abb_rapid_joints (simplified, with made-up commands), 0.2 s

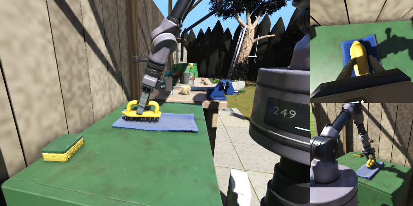R joints 39 52 98 -49 16 38, 448 -394 68, 16 -35 -92, -64 -75 17, 57. Torso joints 278. Camera 727 156 251, -51 -82 -26, -85 53 -1
MoveAbsJ [38.8,51.7,97.8,-48.5,16.3,37.7], v10, fine, tool0;
g_MoveTo 56.9;
Set_torso [277.9];

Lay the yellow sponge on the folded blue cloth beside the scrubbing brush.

MoveAbsJ [38.7,50.5,98.8,-48.2,16.5,37.3], v40, fine, tool0;
